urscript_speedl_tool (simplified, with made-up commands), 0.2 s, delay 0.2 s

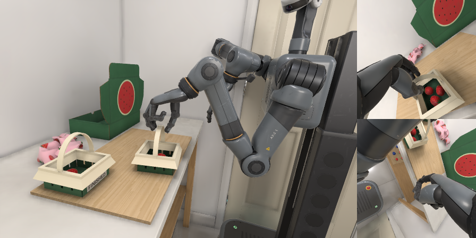R 194 171 753, 36 87 34, -91 41 -9, 0, tips 35 77 94, 30 110 120, 6 40 65, -13 37 59. L -43 180 554, -14 99 1, 98 14 -16, 27, tips 17 -25 124, 26 -69 125, 6 -68 124, -13 -40 66. Base. Camera 1141, 2 27 96, 100 -7 0

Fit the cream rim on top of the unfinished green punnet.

right: speedl(in_tool([0.000, 0.000, 0.000, 0.00, 0.00, 0.00]), a=5)
right: rq_move(255)
right: set_thumb([0.000, 0.000, 0.000])
right: set_index([0.000, 0.000, 0.000])
right: set_middle([0.000, 0.000, 0.000])
right: set_ring([0.000, 0.000, 0.000])
left: speedl(in_tool([-0.085, -0.061, -0.127, 0.33, -0.02, -0.01]), a=5)
left: rq_move(102)
left: set_thumb([0.000, 0.014, 0.000])
left: set_index([0.000, -0.015, 0.000])
left: set_middle([0.000, -0.014, 0.000])
left: set_ring([0.000, 0.000, 0.000])
set_base([0.000, 0.000, 0.00])
